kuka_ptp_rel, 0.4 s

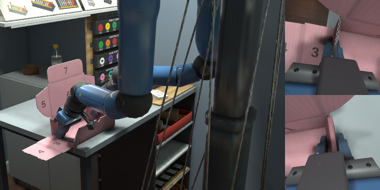R joints -21 -8 95 -16 -55 28, 483 -110 39, 57 -1 -82, -1 -100 1, 29. L joints -22 -5 89 -13 -55 26, 489 97 20, 53 -1 -85, -1 -100 0, 6. Torso joints 838. Base. Camera -444 995 627, 51 -79 -33, -84 -54 2

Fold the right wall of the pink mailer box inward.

R: PTP_REL {A1 -0.66, A2 -0.67, A3 0.23, A4 -2.45, A5 0.71, A6 1.38}
R: GRIP(8.5)
L: PTP_REL {A1 -0.50, A2 -0.51, A3 2.50, A4 -0.03, A5 -1.94, A6 0.06}
L: GRIP(5.6)
SET_base({forward 0.0, left 0.2, turn_left -0.02})
